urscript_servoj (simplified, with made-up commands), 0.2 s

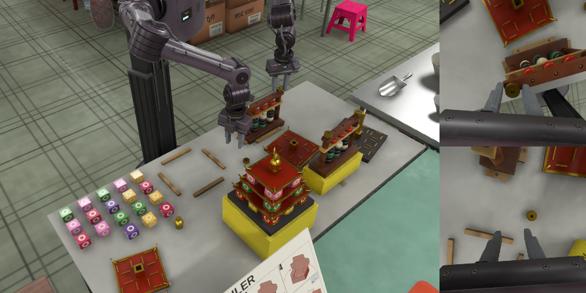R joints 103 46 -127 101 -61 3 -126, 468 -252 907, 0 0 -100, 100 -1 0, 38. L joints 104 11 -114 83 -71 16 -61, 510 26 989, 0 0 -100, -69 -72 0, 32. Torso joints 793. Base. Camera 933 -1152 1812, -37 64 -67, 86 50 0
right: servoj([1.7941, 0.8027, -2.2230, 1.7639, -1.0619, 0.0600, -2.2009])
right: rq_move(166)
left: servoj([1.8148, 0.1868, -1.9847, 1.4547, -1.2338, 0.2767, -1.0719])
left: rq_move(180)
set_torso([0.793])
set_base([0.000, 0.000, 0.0000])

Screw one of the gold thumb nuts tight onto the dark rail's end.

right: servoj([1.7952, 0.8034, -2.2229, 1.7650, -1.0626, 0.0602, -2.2007])
left: servoj([1.8052, 0.1946, -1.9673, 1.4543, -1.2459, 0.2659, -0.6176])
set_base([0.000, 0.000, 0.0001])
